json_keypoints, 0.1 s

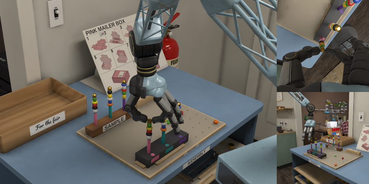R 536 215 172, -5 -6 -100, -68 -73 8, 13, tips 0 -20 158, 30 95 176, 0 16 160, -30 94 176. Camera -453 796 919, 77 -42 -49, -47 -88 1
{"arm": {"points": [542.5, 221.9, 292.0, 547.1, 227.0, 171.1, 524.8, 202.7, 173.8], "thumb": [0.0, -20.0, 157.7], "index": [30.3, 94.6, 175.8], "middle": [0.0, 16.4, 160.4], "ring": [-30.3, 94.5, 176.2]}}

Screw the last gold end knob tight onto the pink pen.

{"arm": {"points": [539.1, 222.6, 297.9, 542.6, 233.2, 176.6, 529.3, 193.8, 179.9], "thumb": [0.0, -26.0, 157.7], "index": [30.3, 104.6, 170.8], "middle": [0.0, 21.4, 160.4], "ring": [-30.3, 104.5, 171.2]}}
